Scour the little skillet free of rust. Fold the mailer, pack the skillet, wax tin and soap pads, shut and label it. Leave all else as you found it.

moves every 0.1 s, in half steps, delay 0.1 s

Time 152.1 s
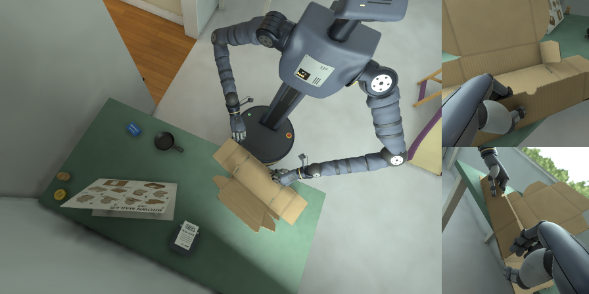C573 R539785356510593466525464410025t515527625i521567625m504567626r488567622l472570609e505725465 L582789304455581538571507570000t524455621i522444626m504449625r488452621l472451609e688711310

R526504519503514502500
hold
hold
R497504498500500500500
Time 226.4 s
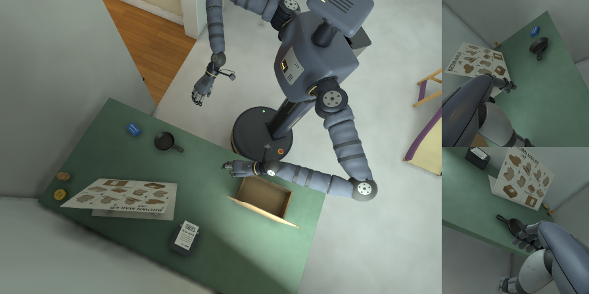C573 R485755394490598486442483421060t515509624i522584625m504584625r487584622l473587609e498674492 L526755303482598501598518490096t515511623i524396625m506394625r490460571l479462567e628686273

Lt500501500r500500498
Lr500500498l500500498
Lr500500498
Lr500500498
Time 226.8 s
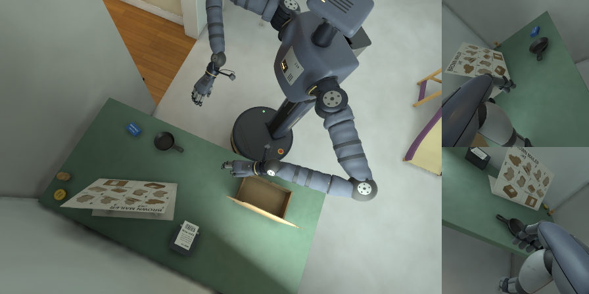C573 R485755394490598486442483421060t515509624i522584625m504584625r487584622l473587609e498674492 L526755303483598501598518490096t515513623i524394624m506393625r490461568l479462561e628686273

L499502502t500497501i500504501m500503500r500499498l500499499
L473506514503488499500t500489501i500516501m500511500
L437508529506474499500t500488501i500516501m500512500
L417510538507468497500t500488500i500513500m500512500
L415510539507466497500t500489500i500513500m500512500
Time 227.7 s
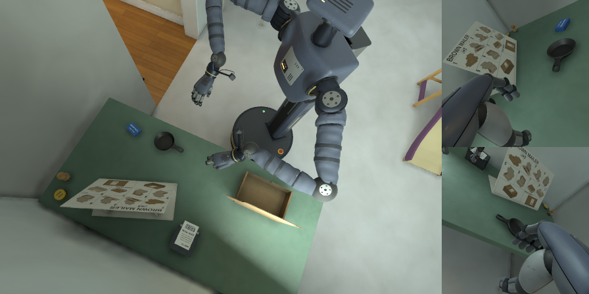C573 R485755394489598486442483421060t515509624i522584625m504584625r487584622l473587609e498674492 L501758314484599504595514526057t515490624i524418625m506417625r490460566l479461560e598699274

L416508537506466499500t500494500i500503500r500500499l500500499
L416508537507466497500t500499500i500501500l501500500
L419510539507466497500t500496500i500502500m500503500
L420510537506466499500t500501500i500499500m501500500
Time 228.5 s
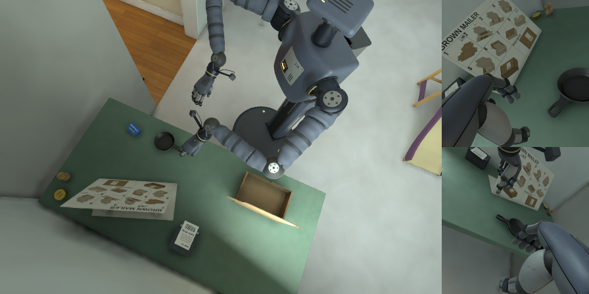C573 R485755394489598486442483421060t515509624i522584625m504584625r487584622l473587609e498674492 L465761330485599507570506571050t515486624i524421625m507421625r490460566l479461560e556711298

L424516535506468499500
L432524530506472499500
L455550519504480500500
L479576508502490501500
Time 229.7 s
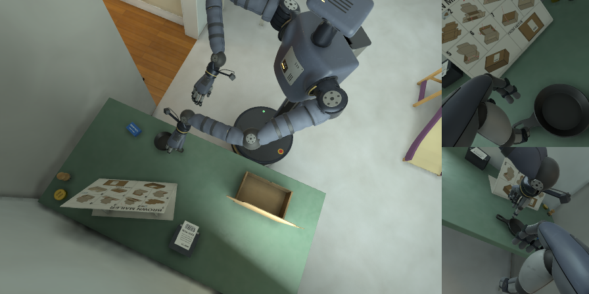C573 R485755394490598486442483421060t515509624i522584625m504584625r487584622l473587609e498674492 L445775339485598508547500588050t515486624i524421625m506421625r490460566l479461560e539715327

hold
hold
L502534501t500497500i500502500m500502500
L505566503t500495500i500505500m500505500
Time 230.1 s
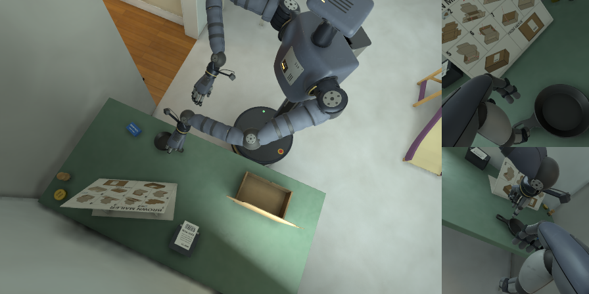C573 R485755394490598486442483421060t515509624i522584625m504584625r487584622l473587609e498674492 L445775338484598508547500588050t515486624i524421625m506421625r490460566l479461560e539715327

L505574503t500495500
L502564501t500495500i500505500m500505500
L503556499t500496500i500504500m500505500
L502546501t500496500i500504500m500505500
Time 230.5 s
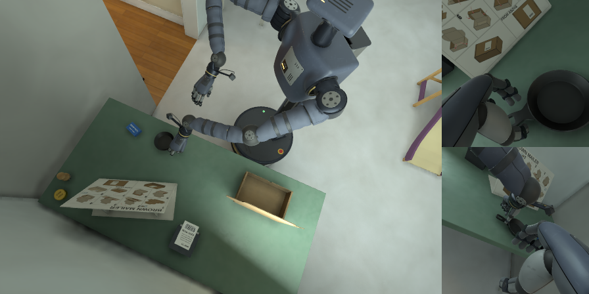C573 R485755394490598486442483421060t515509624i522584625m504584625r487584622l473587609e498674492 L446790339485599508547500588038t515480624i524426625m506427625r490460566l479461560e540720333

L500528500t500496500i500504500m500505500
Lt500496500i500504500m500505500
Lt500496500i500504500m500505500
Lt500496500i500504500m500505500
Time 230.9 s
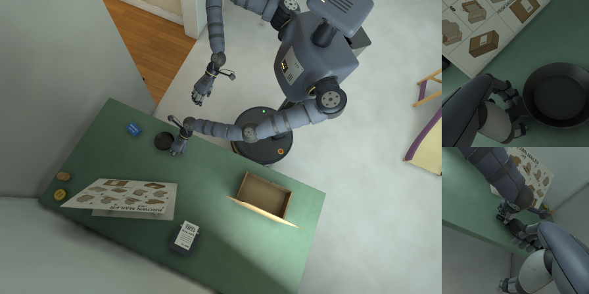C573 R485755394490598486442483421060t515509624i522584625m504584625r487584622l473587609e498674492 L446795339485598508547500588028t515475624i524431625m506433625r490460566l479461560e540722337

Lt500496500i500504500m500505500
Lt500495500i500504500m500505500
Lt500495500i500504500m500505500
Lt500495500i500504500m500505500
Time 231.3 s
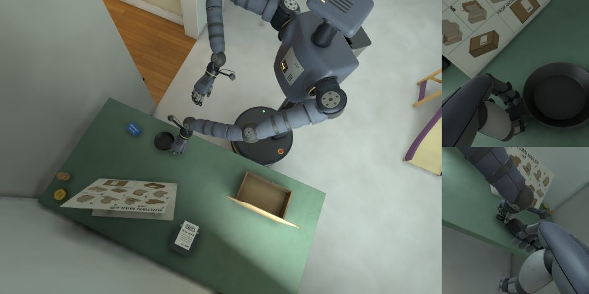C573 R485755394490598486442483421060t515509624i522584625m504584625r487584622l473587609e498674492 L446795339485598508547500588018t515471625i524436625m506439625r490460566l479461560e540722337

Lt500494498i499503499m500503498
Lt502480493i498509497m500509496r500500498l500500498
Lt504467485i497516494m499514492r500500497
Lt504465483i497518493m499516492l500500497
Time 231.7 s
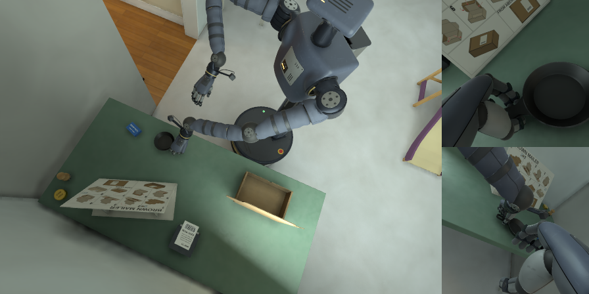C573 R485755394490598486442483421060t515509624i522584625m504584625r487584622l473587609e498674492 L446795339485598508547500588007t516463623i523438625m506444624r490460565l479461559e540722337

Lt503476488i498518493m499512494r500500497
Lt501482491i498516493r500500497l501500497
L500496500t501483492i498517493r500500497e497490489
L499486502t500481490i497517493m498508496r500500497l500499498
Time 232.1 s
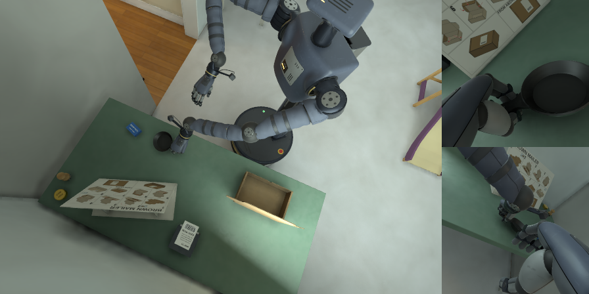C573 R485755394490598486442483421060t515509624i522584625m504584625r487584622l473587609e498674492 L446795339485599508547500588000t518453620i523444623m507452621r490460561l479461555e540722337

L500468500t500480490m498508496l500500498
L500450500t500479490i497517493r500499497l500500498
L500442500i497518492m499508496l500499498
L500442500t499478489l500499498
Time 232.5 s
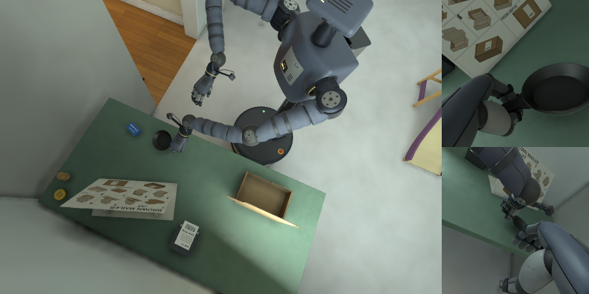C573 R485755394490598486442483421060t515509624i522584625m504584625r487584622l473587609e498674492 L446787339485599508547500588000t518454620i525445624m507453621r490459559l479460553e539720333

L500462500i493515493r500499498
Li492513494m499510494l500499499
hold
Lt501479489i497518492r499499499
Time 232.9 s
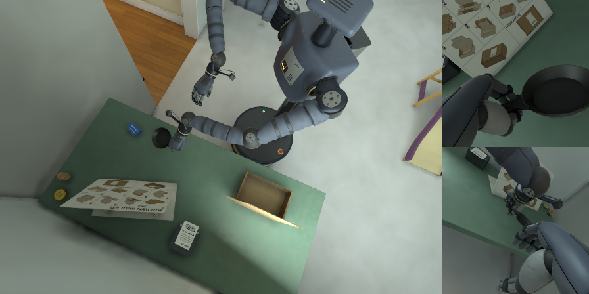C573 R485755394490598486442483421060t515509624i522584625m504584625r487584622l473587609e498674492 L446781339485599508547500588000t516454620i524444624m506452621r490458557l478459551e539717329

hold
hold
L500498500502500504500
L499496502t500480490i499520491
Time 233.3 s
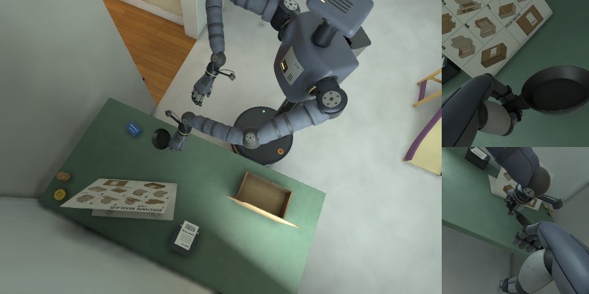C573 R485755394490598486442483421060t515509624i522584625m504584625r487584622l473587609e498674492 L446781339485599508547500588000t516454620i520444624m506453621r490457556l478458551e539717329

hold
hold
hold
L540492478498500503500
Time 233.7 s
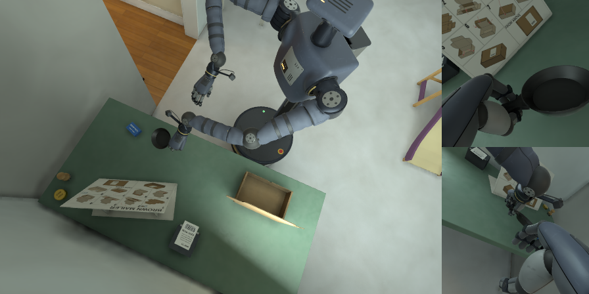C573 R485755394490598486442483421060t515509624i522584625m504584625r487584622l473587609e498674492 L446781339485598508547500588000t516454620i522444624m506453621r489457556l478458551e540717328

L580486455495498504500e554508395
L600486442495498504500e565506388
L598484445497498505500t499480490e570500400
L597486447497498505500e572496408
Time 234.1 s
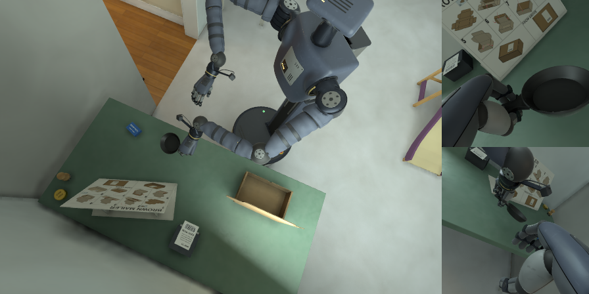C573 R485755394490598486442483421060t515509624i522584625m504584625r487584622l473587609e498674492 L462778330483598504546504589000t516454620i522444624m506453621r489457556l478458551e549719312

L594486451497500505500e573492416
L596484449495500504500e577490426
L598484445495498504500t498481491e577484433
L598486445495498504500
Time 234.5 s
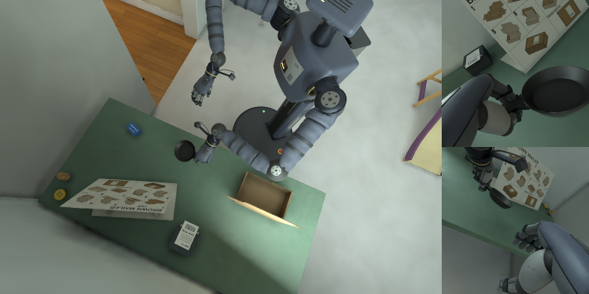C573 R485755395490598486442483421060t515509624i522584625m504584625r487584622l473587609e498674492 L482775319480598500545509589000t516454620i522444624m506453621r489457556l478458551e565718294

L597486447497498505500
L594484448497498505500
L594484448495498504500
L596484449495498504500e589460459
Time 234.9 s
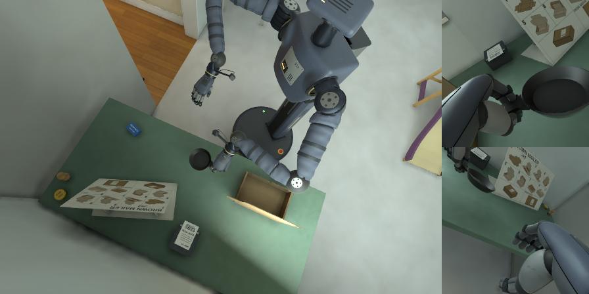C573 R485755394490598486442483421060t515509624i522584625m504584625r487584622l473587609e498674492 L502772307477597496544514589000t516454621i522445624m506454621r489457556l478458551e583714282

L596484449495498504500
L594484448495498504500
L594486448495498504500t497481491i497519490
L594486448497500505500
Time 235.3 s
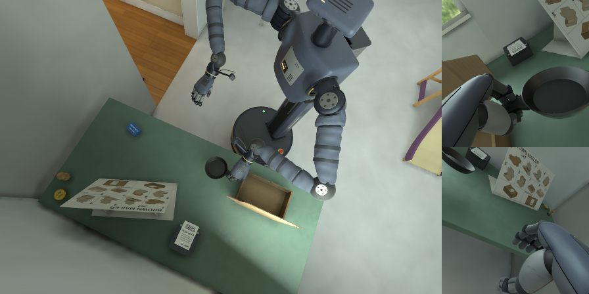C573 R485755394490598486442483421060t515509624i522584625m504584625r487584622l473587609e498674492 L523768296475596492542519589000t516455621i522445624m506454621r489457556l478458551e604706275

L594484448497500505500
L593484449495498504500t497479490i495512495m499508495
L593484449495498504500
L596484449495498504500
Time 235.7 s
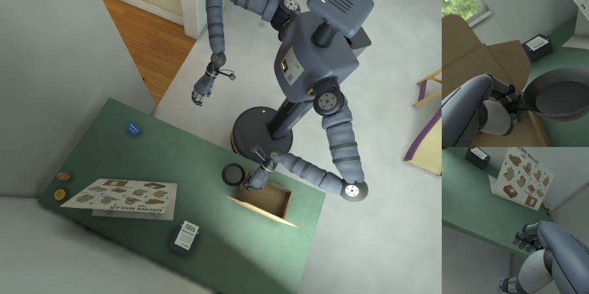C573 R485755394490598486442483421060t515509624i522584625m504584625r487584622l473587609e498674492 L543765284473595488541523588000t516455621i525448623m506455621r489457556l478458551e625692273

L596484449497498505500i496516492
L592488451497498505500
L586492452495498504500i497518491e562430534
L566512459495498504500i499520490e537464523
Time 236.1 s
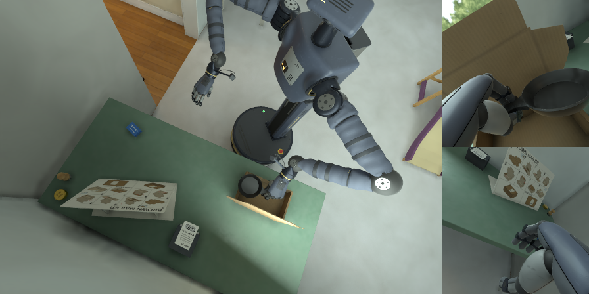C573 R485755394490598486442483421060t515509624i522584625m504584625r487584622l473587609e498674492 L564762273470594484539527588000t515455621i520447623m505455621r490457555l478458551e642675278

L542536467t497479490i499519490m499508495
L518564476i497517492
L502580482i497516492m499508494
L495582490t496478489i496515493m499509494
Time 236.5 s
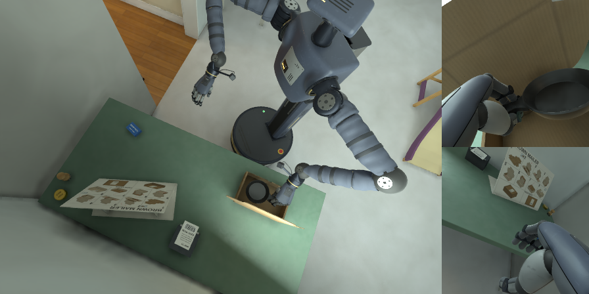C573 R485755394490598486442483421060t515509624i522584625m504584625r487584622l473587609e498674492 L571772266469594482539529588000t516456621i524449623m506456621r489457556l478458551e645673279

L497576493t496477489i495513494
L500570500i496514493
L502562501m499509493
L501546503i497517491
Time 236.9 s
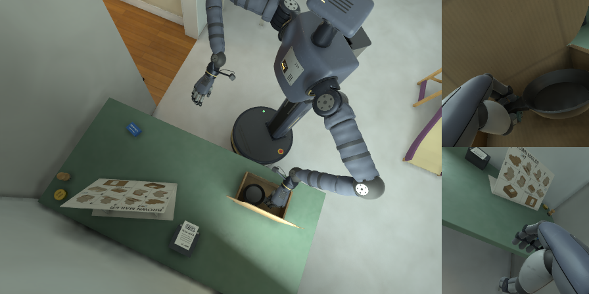C573 R485755394490598486442483421060t515509624i522584625m504584625r487584622l473587609e498674492 L570789265469594482538529588000t515456622i524448623m505456621r489457556l478458551e635685275

L502530501t497477489i494511495m499510493
L502514501
Li496513494
Lt497478489i497516492m499510492
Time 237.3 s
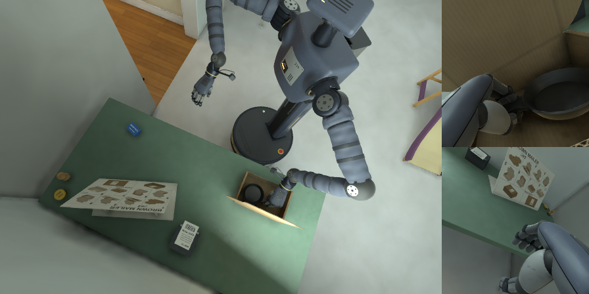C573 R485755394490598486442483421060t515509624i522584625m504584625r487584622l473587609e498674492 L571795265469594482538529588000t515455622i522448623m506456621r489457555l478458551e631691274

Lm499511492
hold
L500500500499498497500
L499500502497498493500
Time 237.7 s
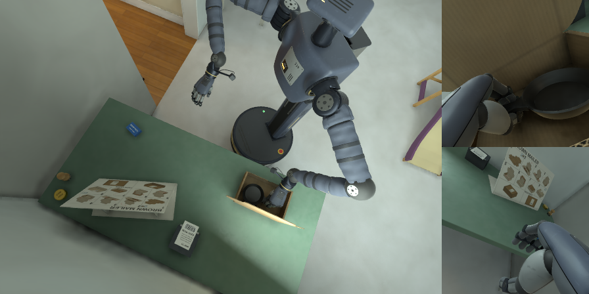C573 R485755394490598486442483421060t515509624i522584625m504584625r487584622l473587609e498674492 L571795265470594482538529588000t515455622i522448623m505456621r489457555l478458551e631691274

hold
Lm499511491
hold
Lm499512491
R499496502500502500500 L500502500501500498500t498483492i499513494m499509493
R493460500500512500500 L498502499505500496500t499494498i500504498m500503498
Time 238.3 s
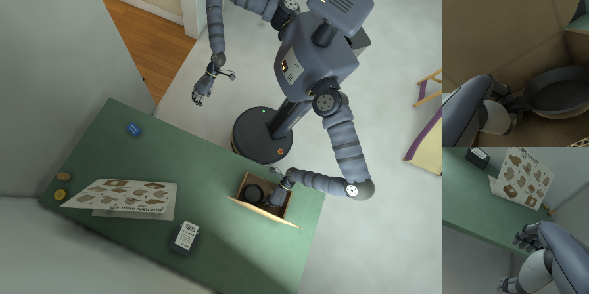C573 R485755394490598486442483421060t515509624i522584625m504584625r487584622l473587609e498674492 L571795265473594480539530587000t515455622i522448623m505456620r490457556l478458551e631692274

R487420499499524502500 L498500499510500495500t500501500i499499500m500499500
R486402500499528502500e513432499 L499500497513500494500t500502500i499498500m500498500
R486400500499528502500e515428495 L499500497513498494500t499503500i499497500m500497500
R484402499499528502500e517430492 L501500498513498494500t499504500i500496500m500496500
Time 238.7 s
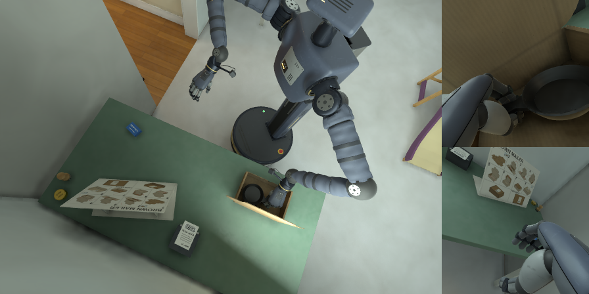C573 R482740394487598487431481430060t515509624i522584625m504584625r487584622l473587609e499665492 L570795265476596486540523589000t516458622i522446624m506454621r490457556l478458551e632690274

R484402499499528502500e518434490 L501500498513500494500t498515501i500486501m500483502r500501502l500501501
R484402499499528502500e521436489 L498500499513500494500t498523502i501482502m500475503r500502507l501502505
R486408500499528502500e522440488 L498496499512500496500t499525501m500473502l500501504
R491444499 L502478501508500498500t500522501i501494501m500477501r500501503l500501503
